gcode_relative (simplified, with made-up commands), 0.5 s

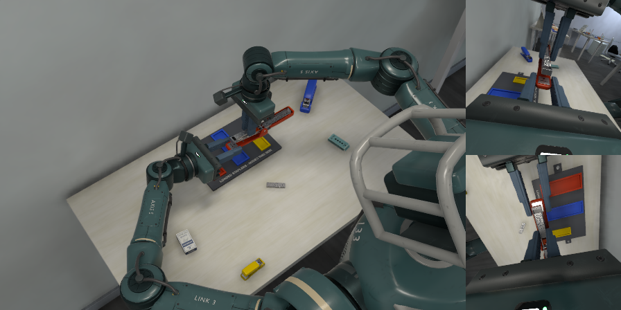R 530 -9 171, 1 9 -100, 100 -1 1, 12. L 531 41 135, -2 -98 -18, -100 2 0, 28. Base. Camera -68 467 1124, 47 -34 -81, -59 -81 -1

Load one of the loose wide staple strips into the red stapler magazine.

T1 G91 G1 X-0.5 Y0.6 Z-2.9 A0.0 B0.0 C0.0 S11.5
T2 G91 G1 X0.0 Y0.0 Z0.0 A0.0 B0.0 C0.0 S23.9
